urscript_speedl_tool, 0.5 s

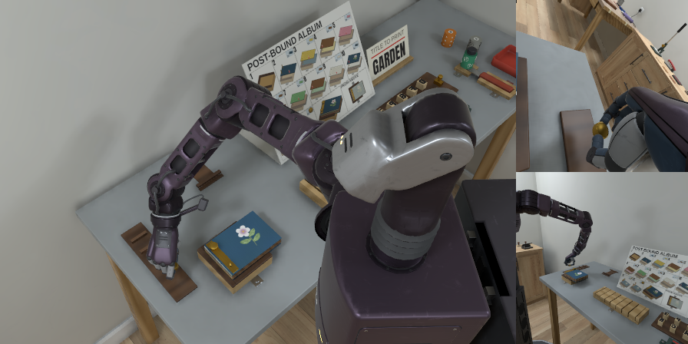R -193 1042 593, -1 100 0, -9 0 -100, 8, tips 15 24 90, 15 53 92, 5 37 56, -8 34 49, -18 34 45. Base. Camera 1895, 0 77 64, 100 0 0

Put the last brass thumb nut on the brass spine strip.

speedl(in_tool([0.063, -0.002, -0.044, 0.00, 0.01, -0.65]), a=5)
rq_move(255)
set_thumb([-0.001, 0.007, -0.003])
set_index([0.000, -0.007, -0.003])
set_middle([0.000, 0.000, -0.004])
set_ring([0.000, 0.003, -0.003])
set_little([0.000, 0.000, 0.000])
set_base([0.000, 0.000, 0.000])
